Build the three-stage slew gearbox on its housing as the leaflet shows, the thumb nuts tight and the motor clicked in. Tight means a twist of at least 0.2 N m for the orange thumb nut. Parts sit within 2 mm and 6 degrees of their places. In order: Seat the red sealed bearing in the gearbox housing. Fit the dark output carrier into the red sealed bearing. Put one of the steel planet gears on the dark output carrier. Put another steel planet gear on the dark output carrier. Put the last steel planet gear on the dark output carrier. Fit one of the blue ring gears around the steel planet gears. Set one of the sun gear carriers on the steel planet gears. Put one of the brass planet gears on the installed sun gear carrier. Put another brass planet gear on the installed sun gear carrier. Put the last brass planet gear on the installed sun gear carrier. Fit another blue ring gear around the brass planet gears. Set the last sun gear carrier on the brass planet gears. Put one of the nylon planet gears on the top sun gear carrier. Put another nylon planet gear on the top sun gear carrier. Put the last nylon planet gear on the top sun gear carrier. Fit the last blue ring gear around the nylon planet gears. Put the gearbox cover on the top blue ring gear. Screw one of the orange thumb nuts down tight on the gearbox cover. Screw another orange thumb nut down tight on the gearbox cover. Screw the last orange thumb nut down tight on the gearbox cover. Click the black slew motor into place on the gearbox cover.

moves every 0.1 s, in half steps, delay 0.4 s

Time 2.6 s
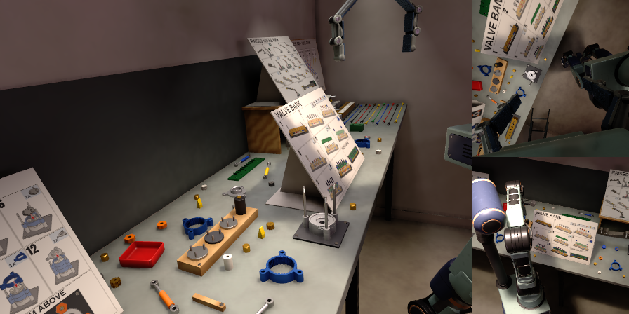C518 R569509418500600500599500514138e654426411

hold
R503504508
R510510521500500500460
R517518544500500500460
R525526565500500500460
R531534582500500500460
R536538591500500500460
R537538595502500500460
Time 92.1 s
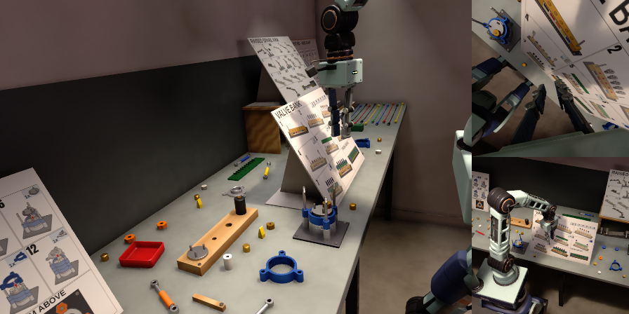C518 R564557459500600499452501588025e596429402

hold
hold
hold
hold
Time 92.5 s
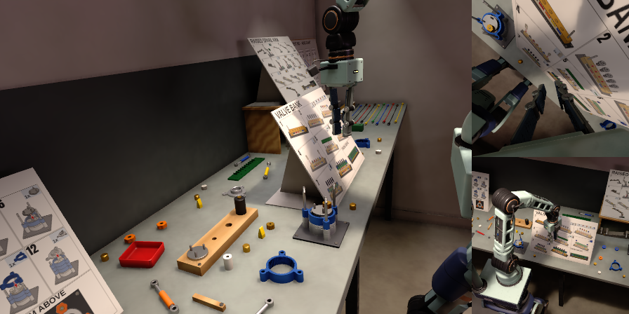C518 R566557462500600499452501588025e599429406

R496488493
R489478483500500500504
R476478461
R464488438
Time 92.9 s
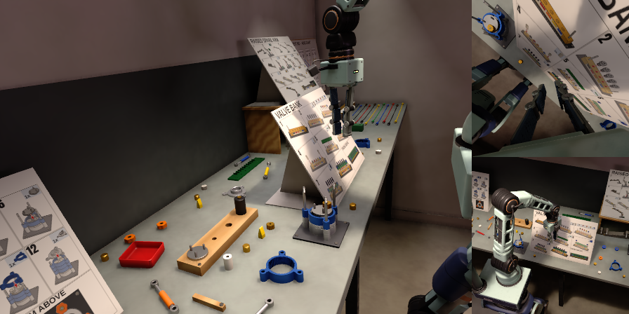C518 R566557462500600499452501588025e599429406

R454500423
R446508413
R440512415
R437514422
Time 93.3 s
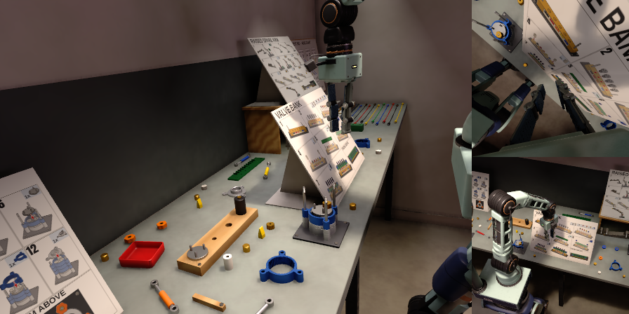C518 R562553456500600499452501588029e601428402

R429518428
R420518437
R411518445
R406518455
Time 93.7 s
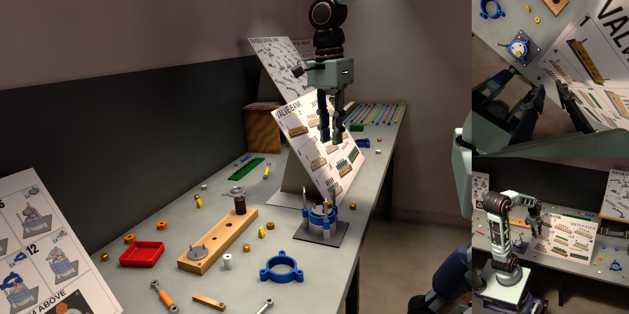C518 R551555438501600500452500588029e602427397

R405520465
R405526472
R412542477
R425560481
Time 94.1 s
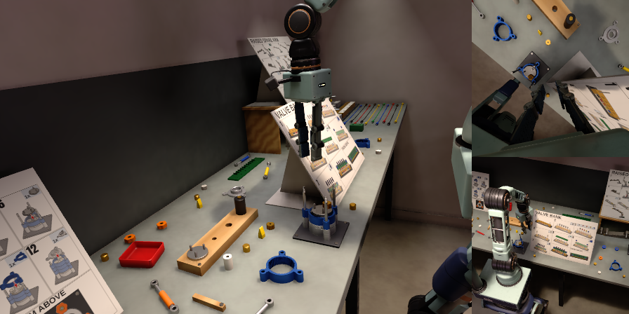C518 R533559426501600500452501588029e593429398

R448580488
R468590494
R486586500
R497574502
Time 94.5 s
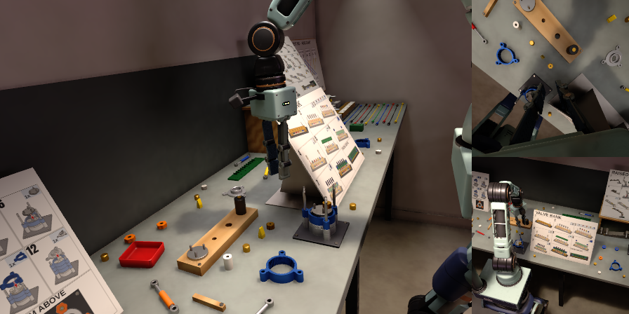C518 R514566420502600500452501588029e576436401

R501552502
R501534502
R501516502
R501508502
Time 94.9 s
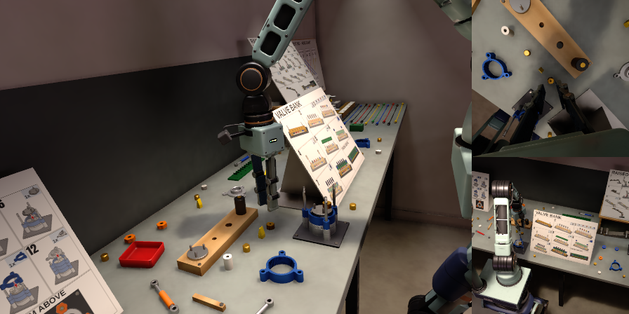C518 R507584418501600499452501588029e561446404

hold
hold
hold
hold
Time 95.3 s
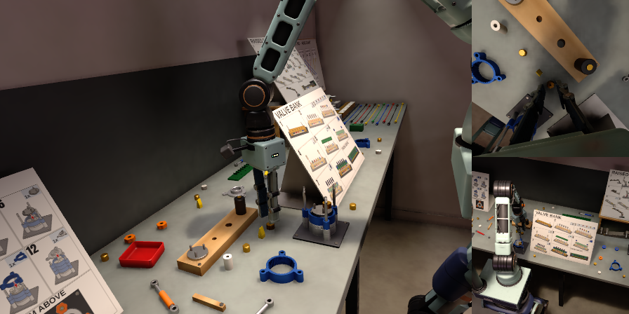C518 R507590418501600500452501588029e556450406

hold
R500508500
R502516499
R500522500
R500524500
R500520500
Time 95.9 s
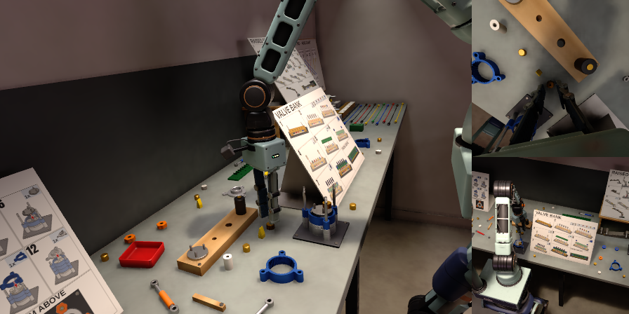C518 R507591418500600500452501588029e556450406

R500512500
R500506500
hold
hold
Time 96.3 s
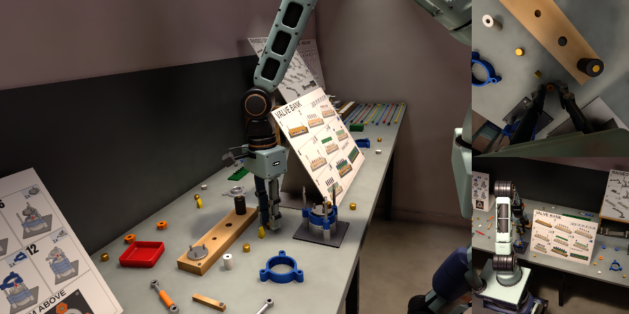C518 R507596418501600500452501588029e554452406

R500500500500502500471
hold
hold
hold
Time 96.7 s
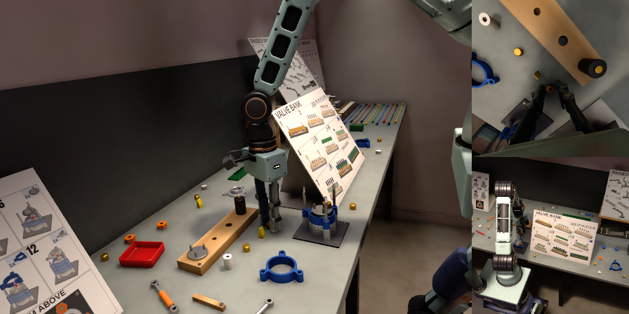C518 R507597418500600500452501588029e553453407

hold
hold
hold
hold
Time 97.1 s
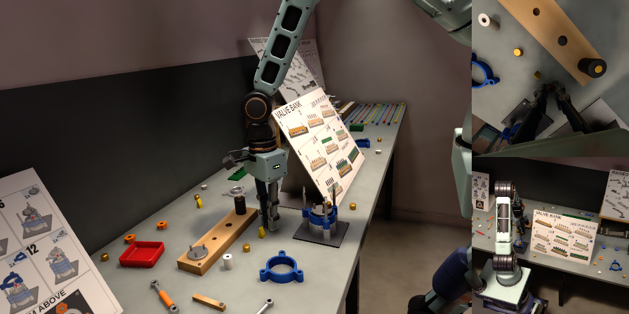C518 R507597418500600500453501588017e553453407

R500484500
R500468500500502500500
R500444500500512500500
R502430499500528500500
R505428497500546500500
R510436494500560500500
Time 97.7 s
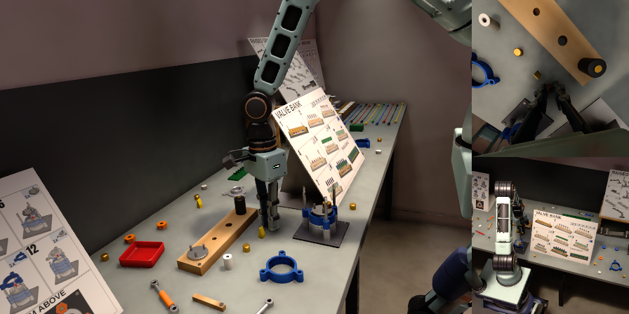C518 R507596418501600500453501588016e553453406

R515446493499566498500
R521452492499568498500
R526458489499570498500
R529464486500568500500
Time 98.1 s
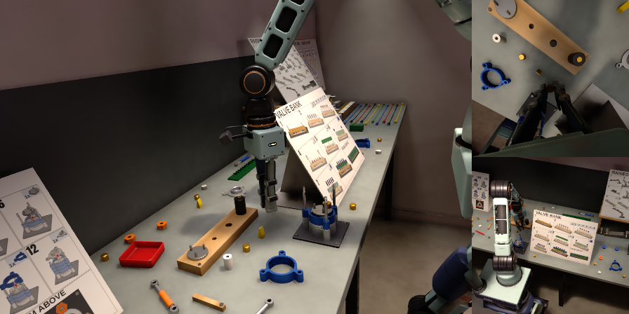C518 R508582418500600500472500596016e561445402

R531472485502568499500
R534476483499568498500
R536480482499568498500
R538482481500568500500
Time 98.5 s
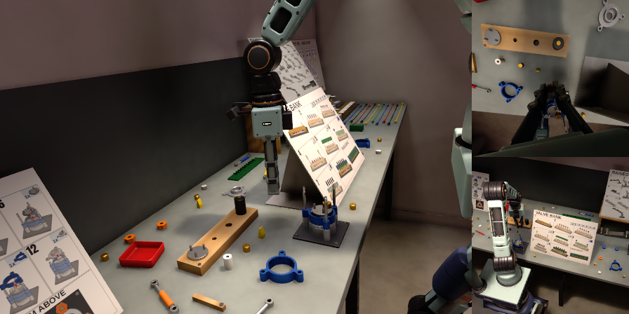C518 R512571416500600499522501597016e569439396

R541484479500568500500
R544486480499568498500
R549492477499568498500
R551500475499566498500
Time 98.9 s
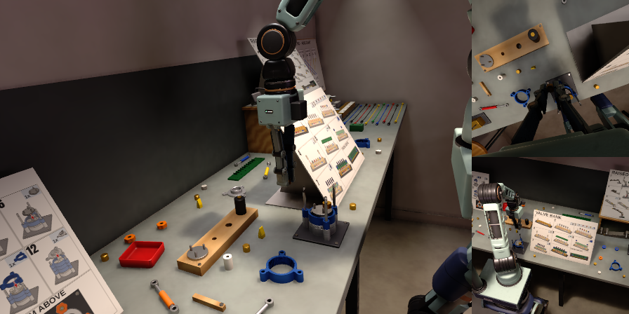C518 R520566412500600499567501574016e577434390

R544518480500558500500
R531534485500546500500
R516538492499526498500
R506528499
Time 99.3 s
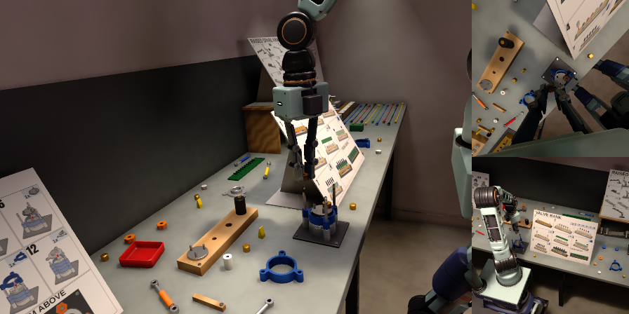C518 R529563408500600499595500532016e586430387

R500516500500500500500
R500508500
hold
hold
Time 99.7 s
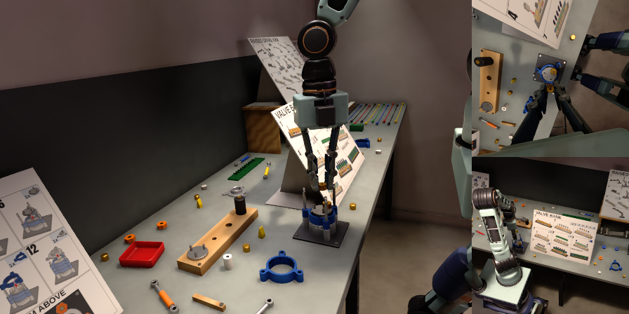C518 R536569404500600499600500498016e587430386

hold
hold
hold
R500514500
R498530501
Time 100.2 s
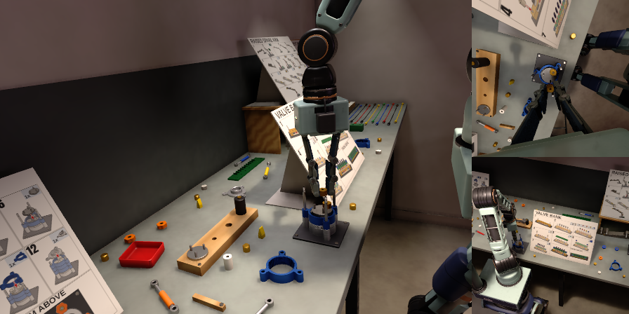C518 R536571404500600499600500498016e585431386

R500536500
R500534500
R501526502
R500520500
R500518500
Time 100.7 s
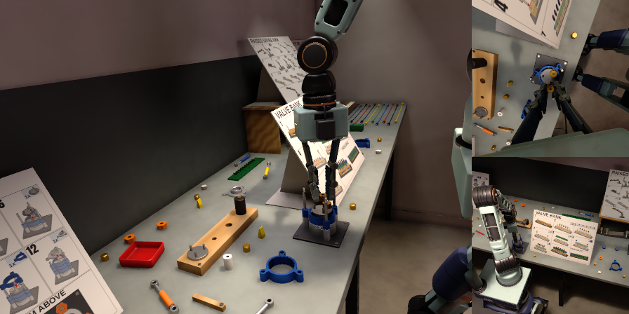C518 R536575404500600499600500498016e581432386

R503518501
hold
R500502500
hold
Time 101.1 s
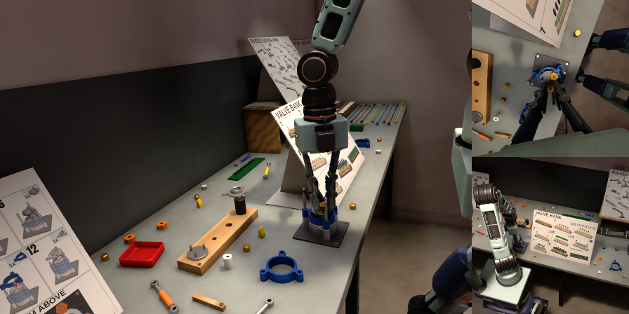C518 R536581404500600499600500498016e576435386

hold
R500500500500500500510
R500500500500500500508
hold
hold
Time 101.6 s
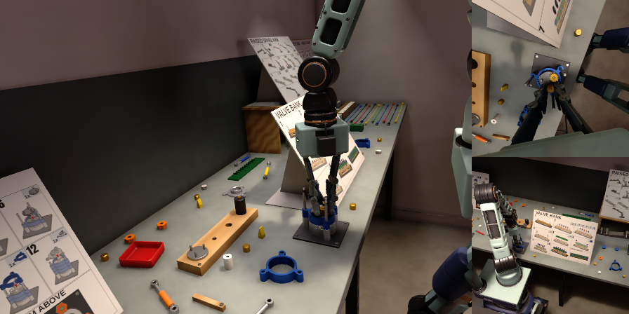C518 R536583405500600499600500498016e573436387

hold
hold
R500484500
R499464498
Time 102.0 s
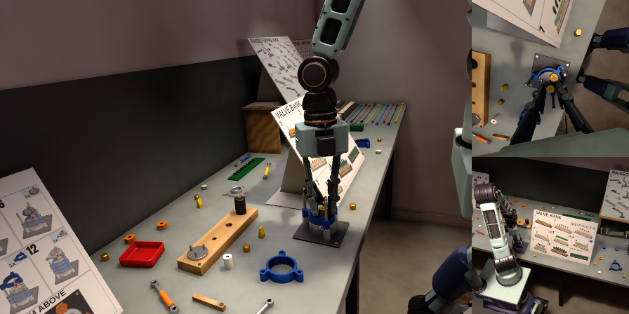C518 R536583405500600499600500498024e573436387

R499436498
R501416502502502499504
R508416516
R518432536500504500500
R533460564500508500500
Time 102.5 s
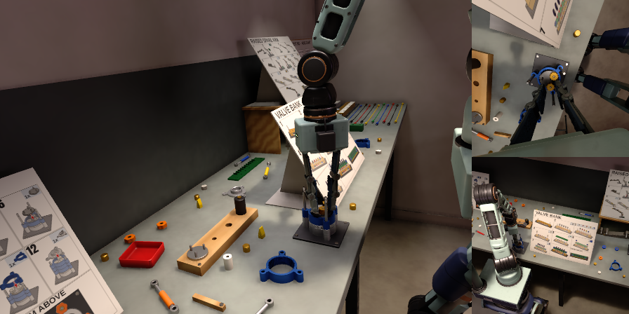C518 R536579404500600499600500498024e577434386

R548486588502510499500
R554498598501512497500
R555502600501514497500
R555502600502514499500
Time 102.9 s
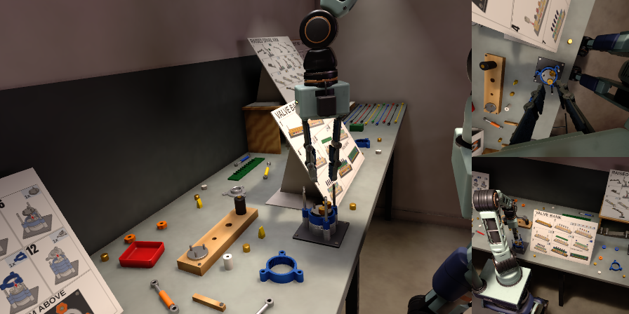C518 R538562408500600500600500497028e594428388

R554502598502514499500
R555502600502514499500
R555504600502516499500e469510522
R556504597502516499500e462512526
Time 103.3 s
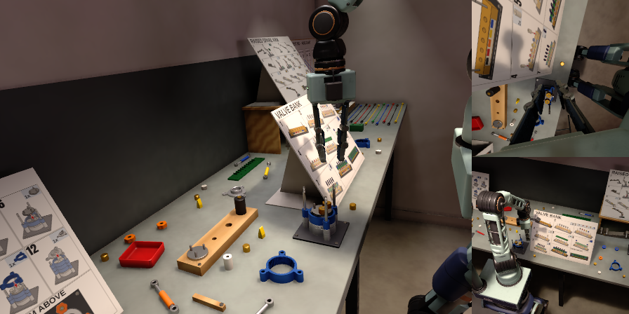C518 R549561427500600499599500488028e598428392

R556502597502516499500
R554502598502518499500
R555504600502518499500
R554504598502516499500
